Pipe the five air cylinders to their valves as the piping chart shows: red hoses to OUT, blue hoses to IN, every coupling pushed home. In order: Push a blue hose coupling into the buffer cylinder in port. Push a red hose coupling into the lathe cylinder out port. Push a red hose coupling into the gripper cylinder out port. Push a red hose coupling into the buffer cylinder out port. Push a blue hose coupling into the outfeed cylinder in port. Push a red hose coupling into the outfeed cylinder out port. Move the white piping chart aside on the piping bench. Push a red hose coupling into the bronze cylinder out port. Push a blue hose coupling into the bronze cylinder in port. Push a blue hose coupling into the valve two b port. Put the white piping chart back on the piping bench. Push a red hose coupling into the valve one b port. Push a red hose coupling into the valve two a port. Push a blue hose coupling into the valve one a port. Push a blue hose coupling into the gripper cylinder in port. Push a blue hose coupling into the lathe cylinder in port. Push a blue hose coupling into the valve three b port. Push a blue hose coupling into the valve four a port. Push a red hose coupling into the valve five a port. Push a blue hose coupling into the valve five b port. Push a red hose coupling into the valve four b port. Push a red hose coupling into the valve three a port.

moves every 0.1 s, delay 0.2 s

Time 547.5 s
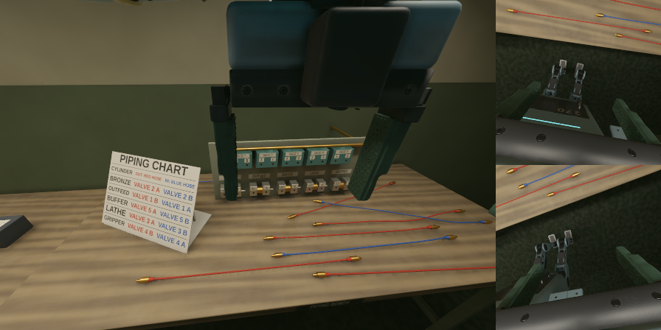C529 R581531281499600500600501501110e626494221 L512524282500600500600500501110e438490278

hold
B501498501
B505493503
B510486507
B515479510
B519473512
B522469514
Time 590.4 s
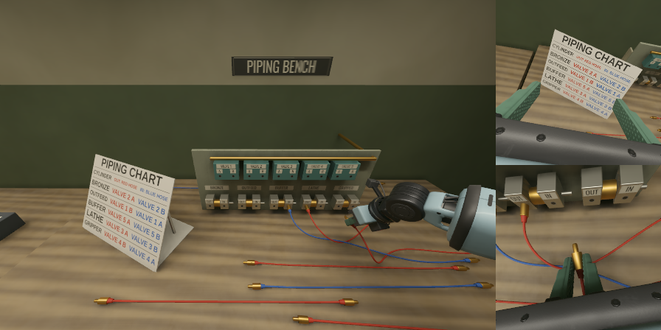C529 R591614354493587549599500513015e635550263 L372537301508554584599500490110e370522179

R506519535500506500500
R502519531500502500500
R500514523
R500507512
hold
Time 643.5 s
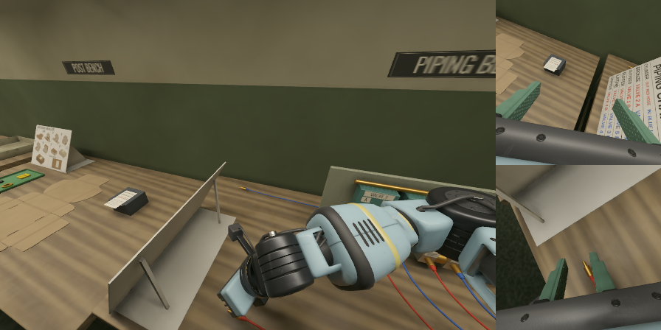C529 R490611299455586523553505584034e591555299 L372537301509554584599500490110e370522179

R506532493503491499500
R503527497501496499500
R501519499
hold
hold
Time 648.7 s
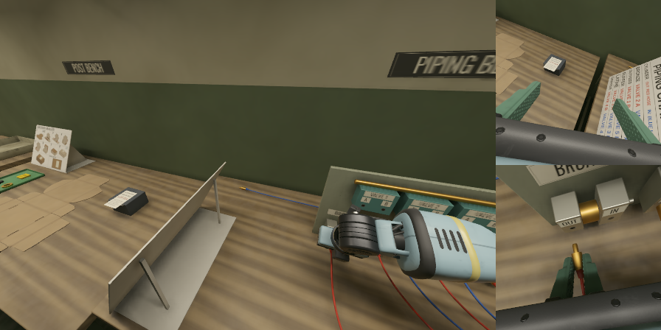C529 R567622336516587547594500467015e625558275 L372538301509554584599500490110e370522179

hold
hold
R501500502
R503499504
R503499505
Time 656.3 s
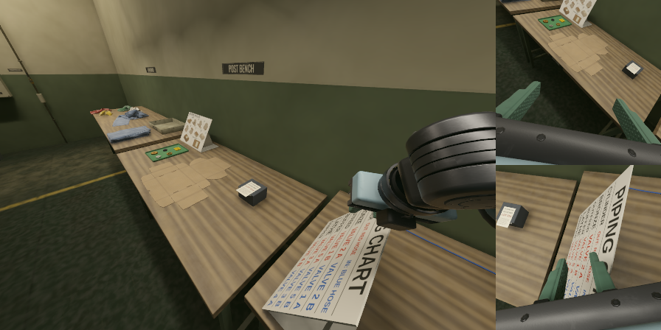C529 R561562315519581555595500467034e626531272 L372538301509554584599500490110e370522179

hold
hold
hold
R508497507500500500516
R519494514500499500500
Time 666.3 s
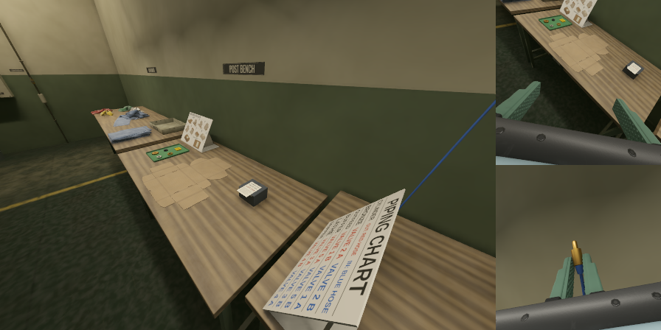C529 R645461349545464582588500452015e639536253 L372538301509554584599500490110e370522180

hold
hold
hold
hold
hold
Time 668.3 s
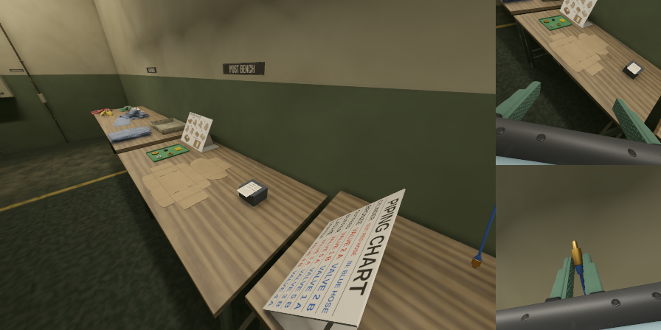C529 R645461349545464582588500452015e639535253 L372538301509554584599500490110e370522180

hold
hold
hold
hold
hold
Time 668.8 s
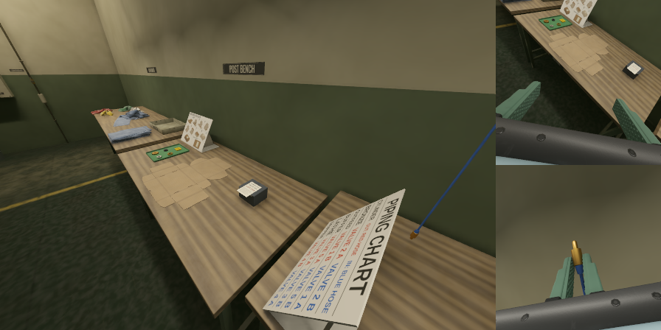C529 R645461349545464582588500452015e639535253 L372538301509554584599500490110e370522180

hold
hold
hold
hold
hold
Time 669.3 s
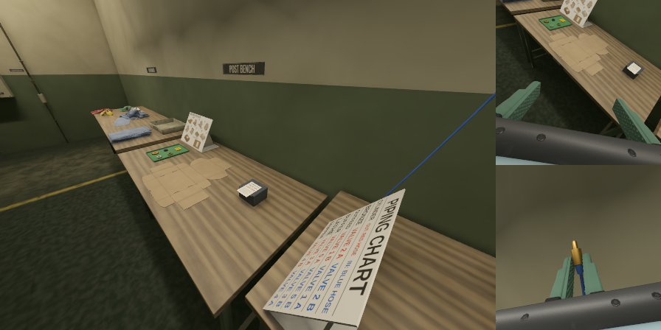C529 R645461349545464582588500452015e639535253 L372538301509554584599500490110e370522180

hold
hold
hold
hold
hold
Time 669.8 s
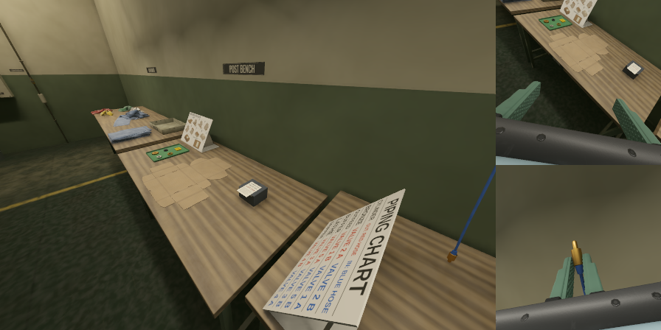C529 R645461349545464582588500452015e639535253 L372538301509554584599500490110e370522180

hold
R499500501 B500499499
R497500502 B500499498
R496500504500499499500 B500499497
R494500505 B500499495
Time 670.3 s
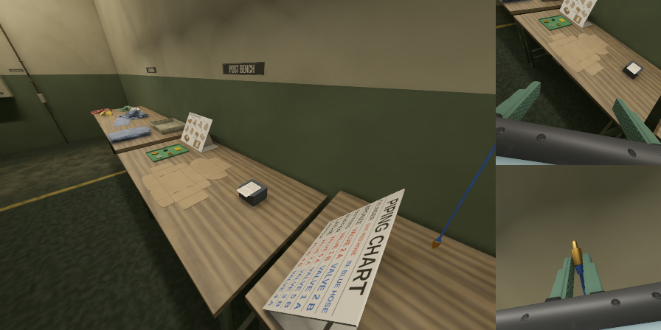C529 R644461350545464582588500452015e639535253 L372538301509554584599500490110e370522180

R491500506500499500500 B500499494
R490500507500498500500 B501498492
R488500509500498500500 B501498491
R488500510500498500500 B501498490
R485500511500498500500 B500497489
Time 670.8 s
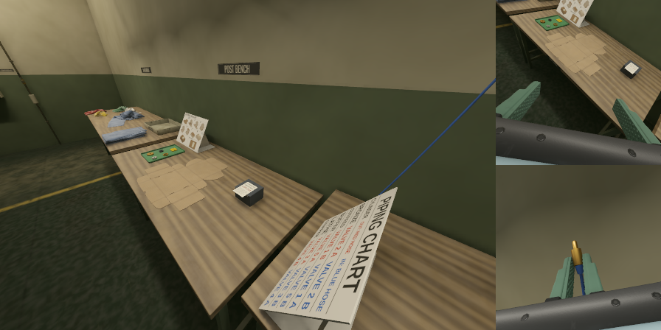C529 R640461353542463583589500454015e637535256 L372538301509554584599500490110e370522180

R483500511500497500500e496495508 B500497487
R482500512500497500500 B501497485
R481499513500497500500 B501496484
R479500515500496500500 B501496484
R478501515500496500500 B501496483
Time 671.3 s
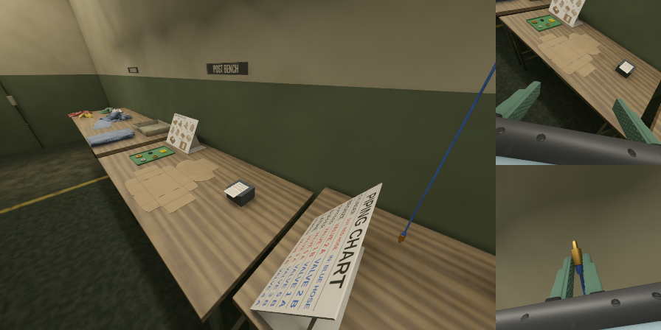C529 R630460359538464585591499459015e634533261 L372538301508554584599500490110e370522179

R476500514501496500500 B501495482
R474499515500496500500 B501495481
R473500516500496500500e489495514 B501495479
R472500516500496500500e489494512 B501495479
R470500515500496500500 B501495478
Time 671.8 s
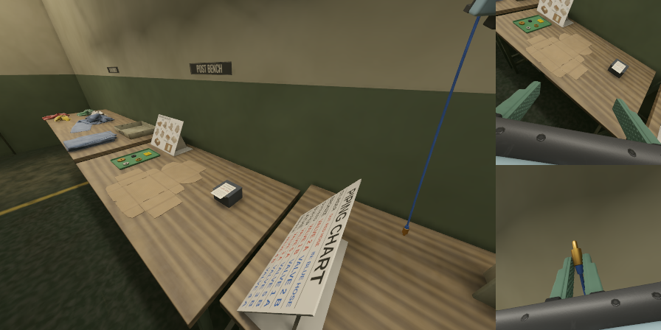C529 R617460367532463588594500466015e629531269 L372538301508554583599500490110e370522179

R469499515500496500500 B501495478
R468502517500495500500 B502495477
R467500516500495500500 B502494477
R467500515500495500500 B501494476
R467500514500495500500e484495513 B501494476
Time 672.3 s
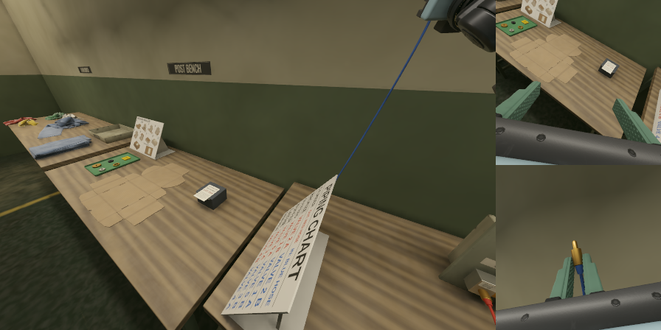C529 R599460376524463590597500474015e621529277 L372538301509554583599500490110e370522179

R466499513500495500500e482494514 B501494475
R464499513500495500500e481495514 B501494476
R463502514500495500500e481496513 B501494476
R465500512500495500500 B502494476
R465501511500495500500 B502494475
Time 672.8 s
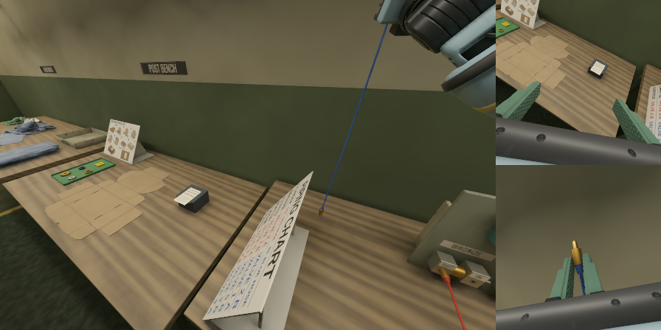C529 R580460384516463592599500483015e611527285 L372538301508554584599500490110e370522179

R465501511500495500500 B501495475
R464499510500495500500 B501495476
R464499508500495500500e479494510 B501494477
R465500508500496500500e480495508 B501494477
R468500507500496500500e480496508 B501495478
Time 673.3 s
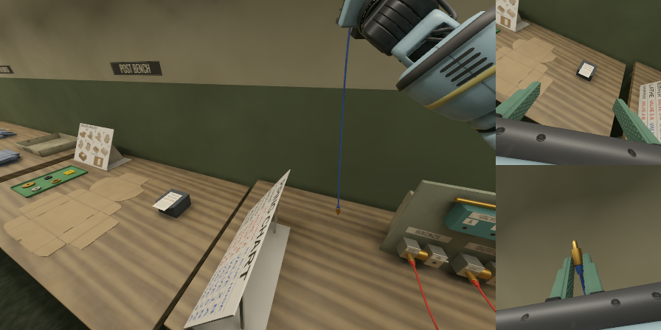C529 R561461390507464593600499493015e600526291 L372538301509554583599500490110e370522180

R468500507500496500500e479497508 B502495478
R467498505501496500500e479496507 B502495479
R469501506500496500500 B501495480
R471501505500496500500 B501495481
R473501504500496500500 B501495481
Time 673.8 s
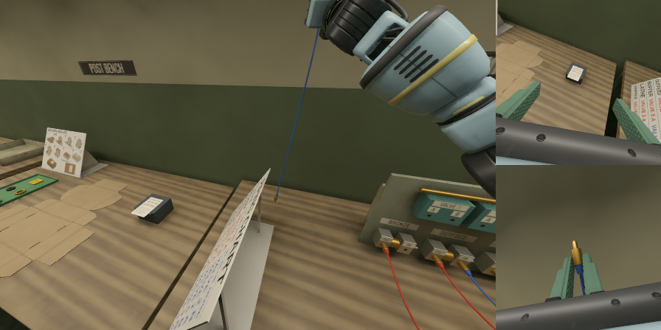C529 R543461393500463593600499500015e588524295 L372538301508554584599500490110e370522180

R474499503500496500500 B501496482
R475499502500496500500 B501496483
R476500502500497500500 B501496485
R478500502500497501500 B501497486
R481500502e486496501 B500497487
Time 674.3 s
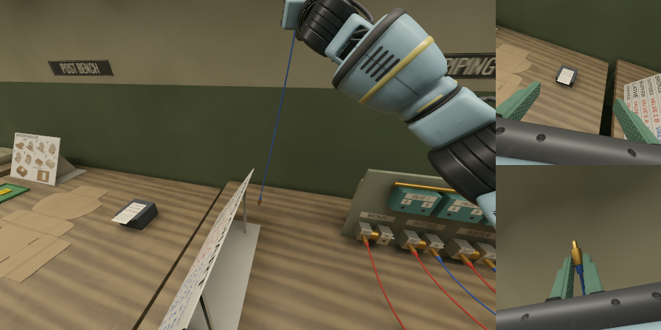C529 R529461395493464593600499507015e578523298 L372538301509554584599500490110e370522180

R482500501500498500500e488495501 B500497488
R484500500500498500500e489497501 B501498490
R486498499500498500500 B501498491
R488501502500498499500 B500498492
R490500501 B500498494
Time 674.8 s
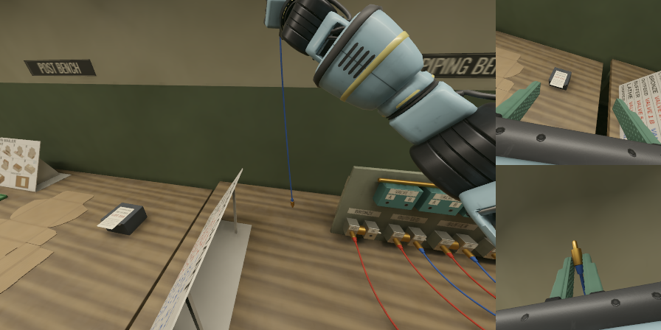C529 R519460395490464593599500511015e572521298 L372538301508554584599500490110e370522179

R493499499500499500500 B500499495
R495500499 B500499496
R497500500
hold
hold
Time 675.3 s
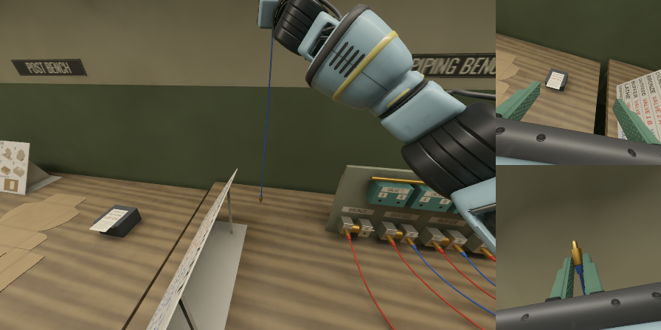C529 R516460395488464592599500513015e569521298 L372538301509554584599500490110e370522179

hold
hold
hold
hold
hold
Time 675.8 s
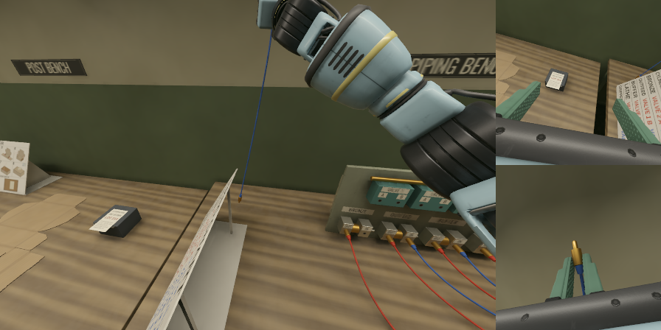C529 R516460395488464592599500513015e569521298 L372538301509554584599500490110e370522179

R505509493498502500500
R510519485495505500500
R517529478492507499500
R522535471490507499500
R526539468489507500500e537511495
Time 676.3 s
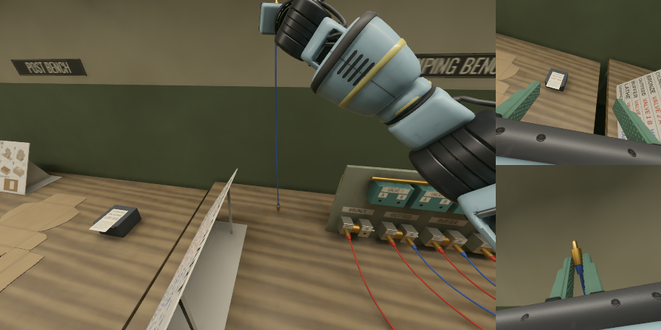C529 R520468389494470595600500507015e577525298 L372538301509554584599500490110e370522179

R526539468488507500500e535508492
R526539468487506500500
R526539467486505501500
R527541469486505501500
R527540470487505501500e527509489
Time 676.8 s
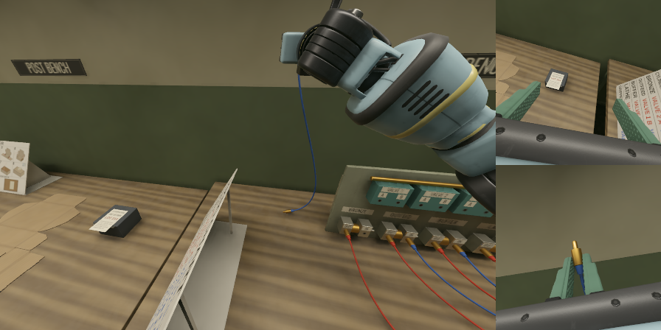C529 R534489372504492600600500496015e596531295 L372538301509554584599500490110e370522180

R527542471487505501500e527510488
R527543471487504501500e526511487
R527544473487504501500
R527544475488504502500
R526545476488503502500
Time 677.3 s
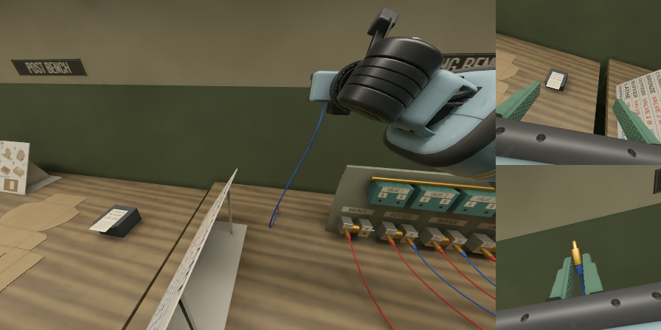C529 R548512356512515598599500488015e610537288 L372538301509554584599500490110e370522180

R526546477488503502500e525517482
R527546477488503502500e525515479
R526547478488503502500e525515477
R526547479489502502500
R525547479489502502500
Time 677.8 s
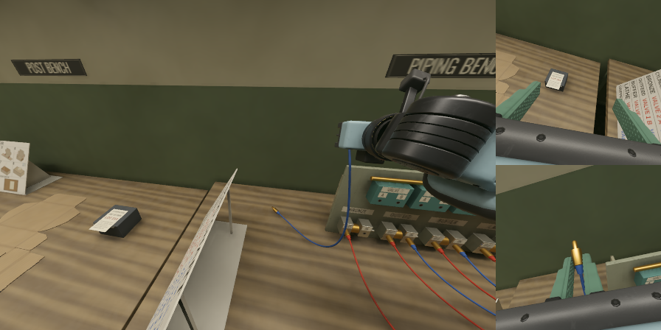C529 R563537344516536592598500483015e624547278 L372538301509554584599500490110e370522180

R525547479489502502500
R524547480488502502500
R523547481488501502500
R523547482489500502500e519505464
R523549482490500502500e518502462
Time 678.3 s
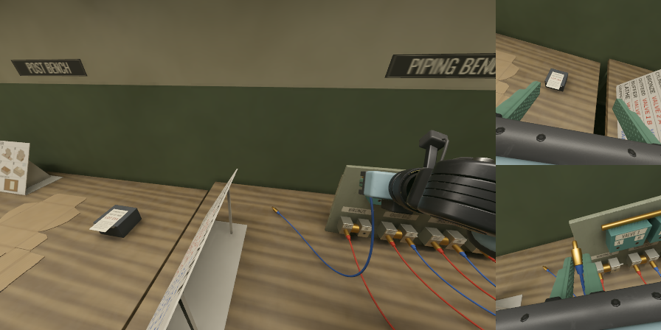C529 R576564333517555582598500480015e636555261 L372538301509554584599500490110e370522180

R522549482489500502500
R520549484489499503500
R520550485490499503500
R520551486490499502500
R519550488490498501500
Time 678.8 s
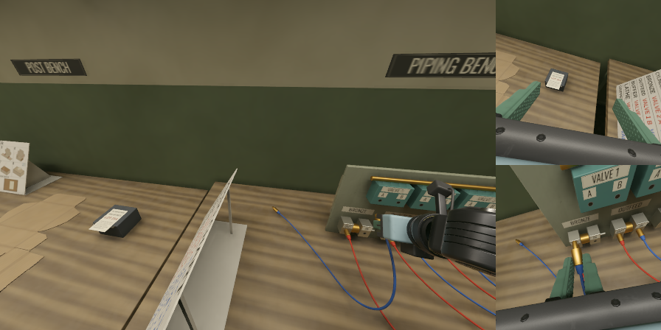C529 R588591323513571569598500480015e644556241 L372538301509554584599500490110e370522179

R518549499491498501500
R517547511493499502500
R513539523495500501500
R509529531498500500500
R506520530e493511520
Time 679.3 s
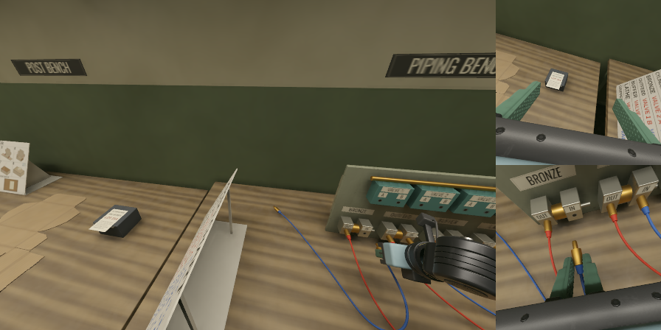C529 R597616326510581558598500483015e644559239 L372538301509554584599500490110e370522179

R504513523
R502505513
hold
hold
hold
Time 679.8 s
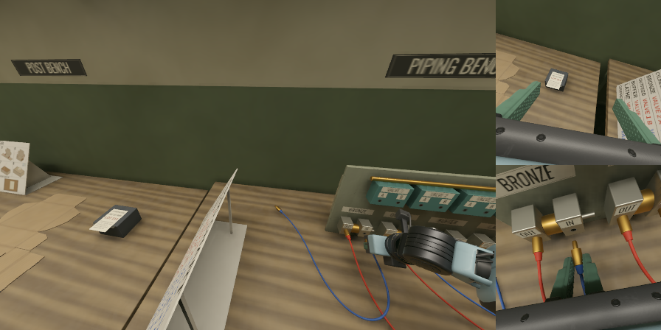C529 R599623336510581558598500483015e642563245 L372538301509554584599500490110e370522179

hold
hold
hold
R499499500
hold
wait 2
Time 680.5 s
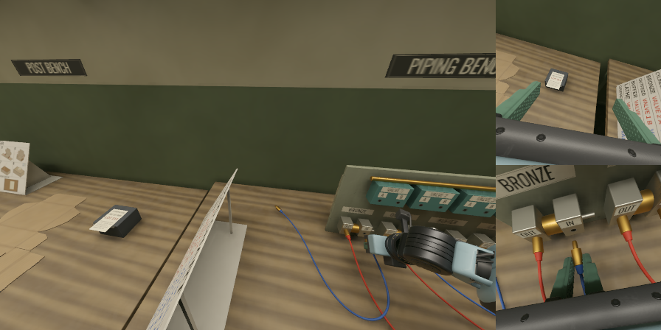C529 R599623336510581558598500483015e642563246 L372538301509554584599500490110e370522180

R501500501
R502500503
R502499505
R502499506
R503499505
R502499505
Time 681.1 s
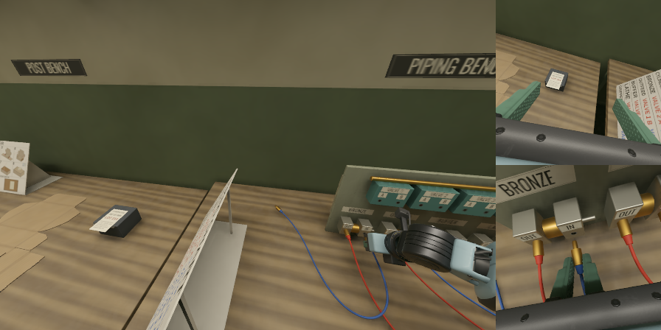C529 R600623338510581558598500483015e642564246 L372538301509554584599500490110e370522180

R501500505
R501500506
R501500506
R501500505
R501500505
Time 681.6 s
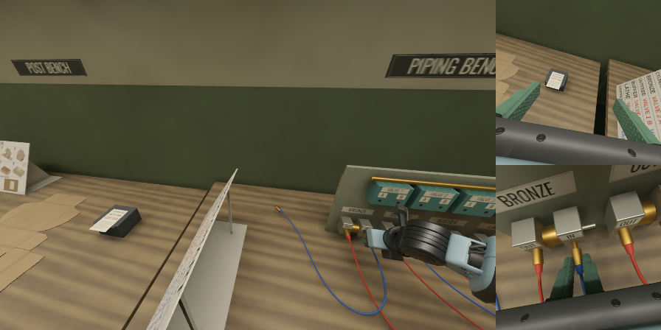C529 R601622341510581558598500483015e641564248 L372538301509554584599500490110e370522180

R501500507
R502500508
R502500509
R502500509
R502500511
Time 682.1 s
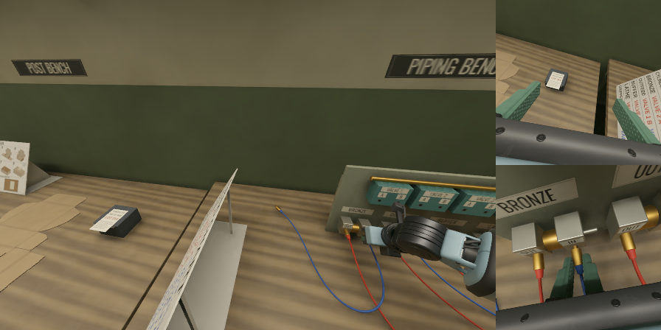C529 R601622343510582557599500483015e640565250 L372538301509554584599500490110e370522180

R503499512
R503499514
R503499515
R503499512
R500501502500500500500
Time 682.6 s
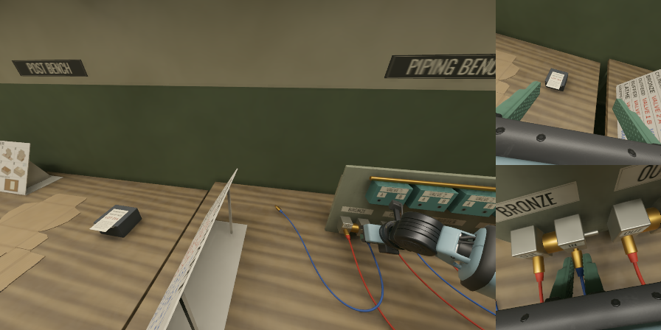C529 R601623345510583556599500483015e640565252 L372538301509554584599500490110e370522180

hold
hold
hold
hold
hold
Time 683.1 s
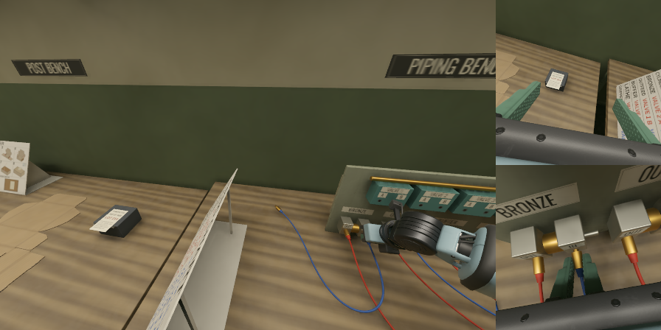C529 R601623344510583555598499483015e640565251 L372538301509554584599500490110e370522180

R500500501500500500500
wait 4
R500500500500500500500
hold
hold
hold
R500500500500500500510
R500500500500500500508
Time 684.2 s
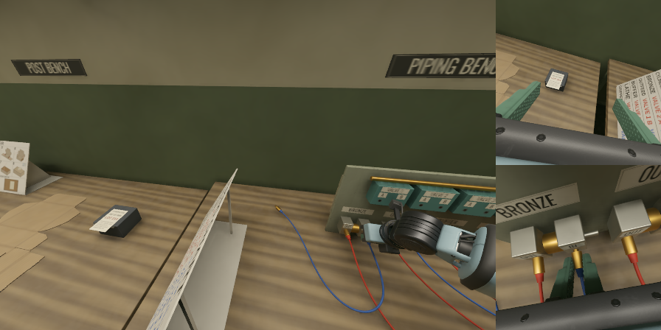C529 R601623344510583555598499483015e640565251 L372538301509554584599500490110e370522180

hold
hold
R500501498
R499504494501500500500
R498506490
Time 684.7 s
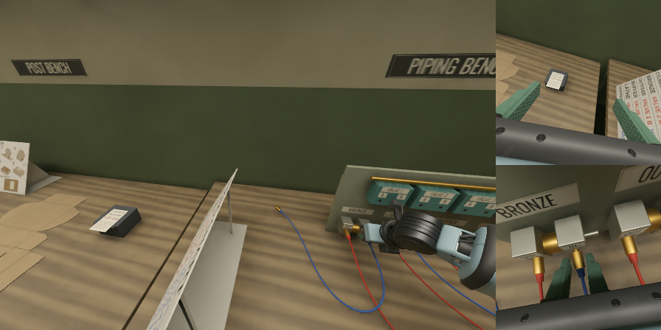C529 R601623343510583555598499483023e640565251 L372538301509554584599500490110e370522179

R497507488
R498505489
hold
hold
R500500500
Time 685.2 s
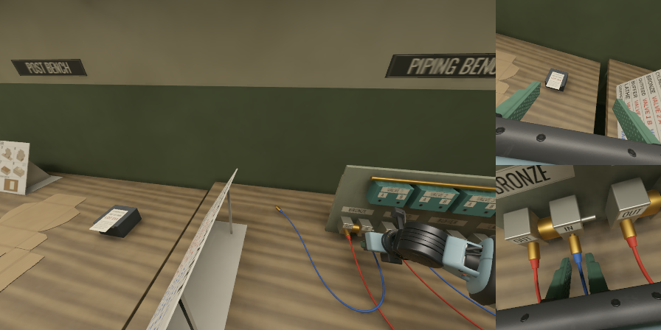C529 R600625339510583555598500483023e641565248 L372538301509554584599500490110e370522180

hold
R500500500500500500477
hold
hold
hold
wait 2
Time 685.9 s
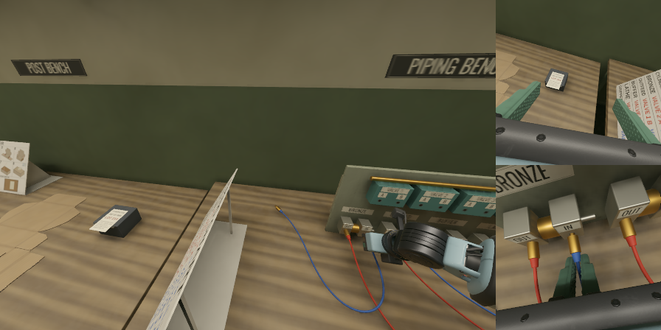C529 R600625338510583555598500483009e641565248 L372538301509554584599500490110e370522180

hold
R500499500
R500499501
R500499503
R501499505
R501499508
R502499510
R502499512
R503499514
R503499514
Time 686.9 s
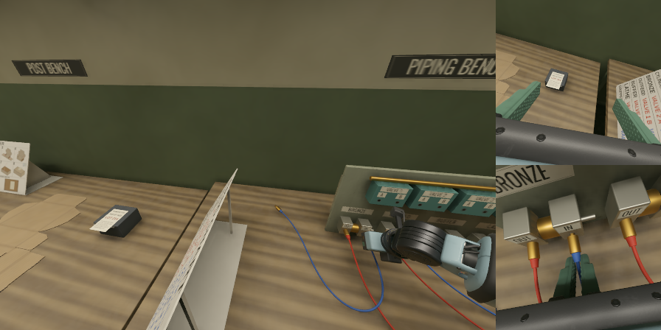C529 R600625340510584554598499483009e640566250 L372538301509554584599500490110e370522180

R503499515
R503499517
R500502502500500500500
R500500501501500500500
hold
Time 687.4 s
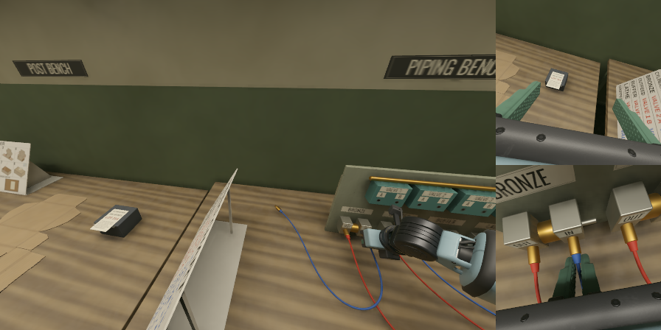C529 R601625341510584553598499483010e640566251 L372538301509554584599500490110e370522180

hold
R499500502
hold
R499500501502500500500
R499499500
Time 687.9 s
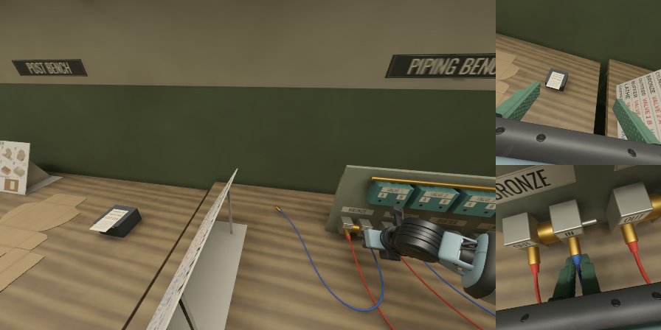C529 R601625340510584554598499482010e640566249 L372538301509554584599500490110e370522180

R499499498501499500500
hold
hold
R499499498500500500524
hold
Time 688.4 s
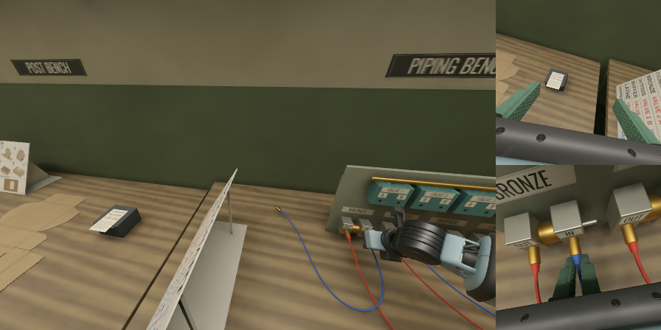C529 R600625340510583555599499483010e640566248 L372538301509554584599500490110e370522179

hold
hold
hold
hold
R500500499
R499493494
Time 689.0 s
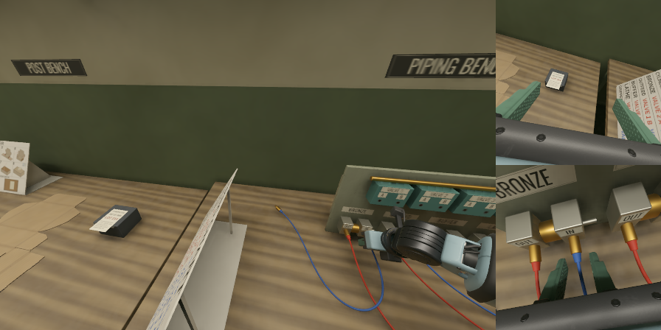C529 R600625340510583555599499483034e640566248 L372538301509554584599500490110e370522179

R497484489
R489476481500499500500
R478474474500497500500
R467482472499495500500
R458493474499493500500
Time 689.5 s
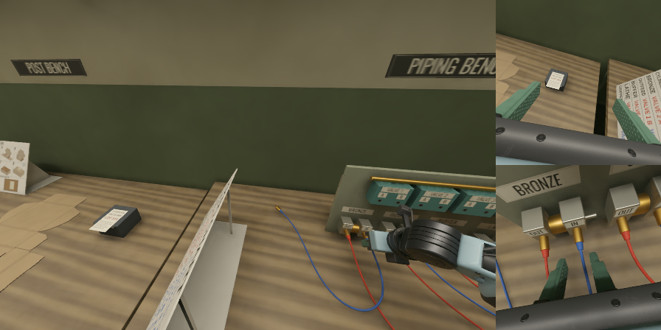C529 R595616332509582556599499485034e642562244 L372538301509554584599500490110e370522180

R453499477499492500500
R451500479499491501500e491510520
R450501488498490501500e485512529
R450501501498489500500e479516536
R454501517499489500500e476515538
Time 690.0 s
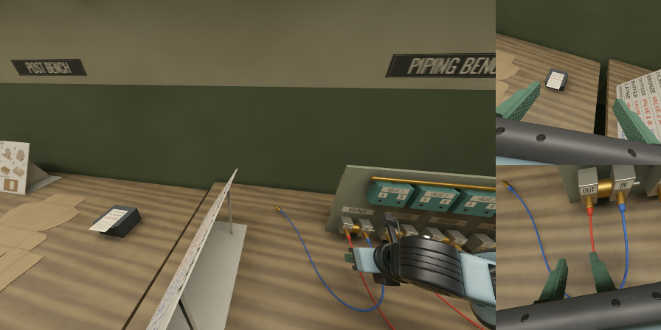C529 R570614320500584555600500500034e638566253 L372538301509554584599500490110e370522180

R461502531499489500500
R470501541498489500500
R477500546499490501500
R482500548499492501500
R485500549499492500500
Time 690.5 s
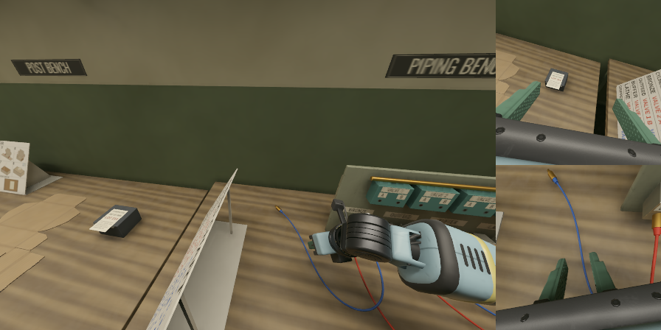C529 R551615337489585551598500521034e625572272 L372538301508554584599500490110e370522180

R486500550500492500500e476497525
R487500550500492500500e474496524
R487500550500492501500e470497524
R487500550500492501500
R487502550500493500500
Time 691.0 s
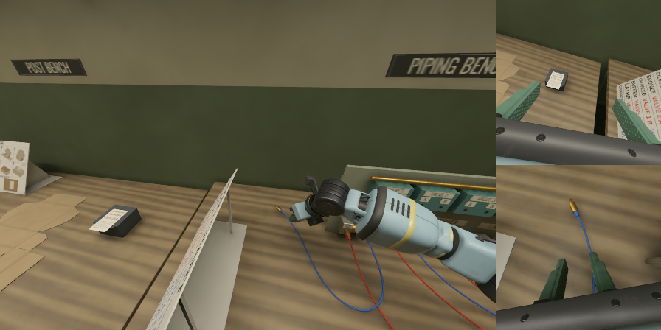C529 R542614364482586548594500535034e610572286 L372538301508554584599500490110e370522179

R486503550500493500500
R488511543500494500500
R492520533500495500500
R497525519
R500524507
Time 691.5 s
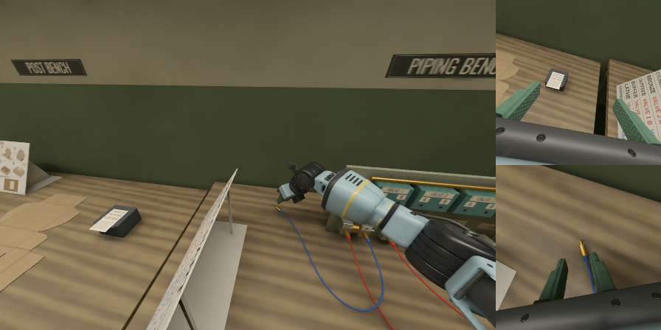C529 R535619388476587544588501547034e588571297 L372538301508554583599500490110e370522179

R502517501
hold
hold
hold
hold
hold
